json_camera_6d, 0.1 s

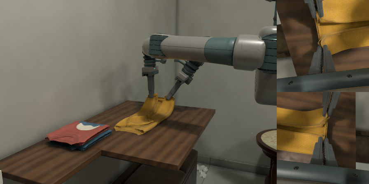R 167 27 1425, -50 76 41, 43 -20 88, 5. L 75 20 1470, 6 98 19, -43 20 -88, 4. Base. Camera 403, -1 -98 -21
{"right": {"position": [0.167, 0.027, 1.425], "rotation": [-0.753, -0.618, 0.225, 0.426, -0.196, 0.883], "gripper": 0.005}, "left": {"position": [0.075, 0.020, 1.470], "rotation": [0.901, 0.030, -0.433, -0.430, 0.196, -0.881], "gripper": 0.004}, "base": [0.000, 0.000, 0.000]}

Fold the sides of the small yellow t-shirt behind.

{"right": {"position": [0.157, 0.000, 1.400], "rotation": [-0.759, -0.616, 0.212, 0.425, -0.222, 0.877], "gripper": 0.006}, "left": {"position": [0.064, -0.008, 1.444], "rotation": [0.900, 0.023, -0.436, -0.430, 0.220, -0.876], "gripper": 0.003}, "base": [0.000, 0.000, 0.000]}
